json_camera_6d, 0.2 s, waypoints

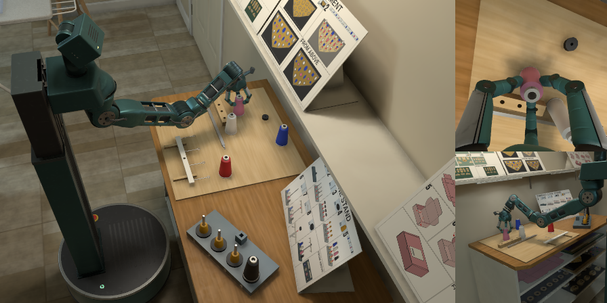R 50 -226 2045, 16 62 77, 8 77 -64, 33, tips 0 -25 152, 22 12 151, -22 13 152. Base. Camera 1440, 4 -67 -74
{"arm": {"position": [0.050, -0.226, 2.045], "rotation": [0.984, -0.164, -0.069, 0.083, 0.766, -0.637], "gripper": 0.033, "thumb": [0.000, -0.025, 0.152], "index": [0.022, 0.012, 0.151], "middle": [-0.022, 0.013, 0.152]}, "base": [0.000, 0.000, 0.000]}

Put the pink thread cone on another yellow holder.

{"arm": {"position": [0.051, -0.242, 2.028], "rotation": [0.984, -0.165, -0.070, 0.083, 0.766, -0.637], "gripper": 0.018, "thumb": [0.000, -0.014, 0.148], "index": [0.008, 0.005, 0.145], "middle": [-0.006, 0.004, 0.145]}, "base": [0.000, 0.000, 0.000]}
